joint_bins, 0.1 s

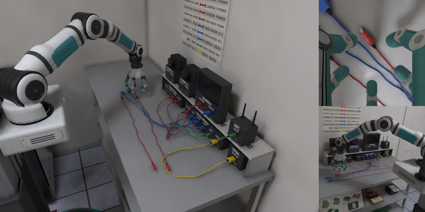R joints -40 63 63 2 53 130, 585 446 73, -1 3 -100, -2 -100 -3, 73, tips 0 -44 147, 42 -14 147, 26 36 147, -26 36 147, -42 -14 147. Torso joints 790. Base. Camera 206 -791 755, 34 78 -53, 92 -40 0

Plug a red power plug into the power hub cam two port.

128 129 127 128 127 128 117 128 128 128 128 128 128 128 128 128 128 128 128 128 128 128 128 128 128 128
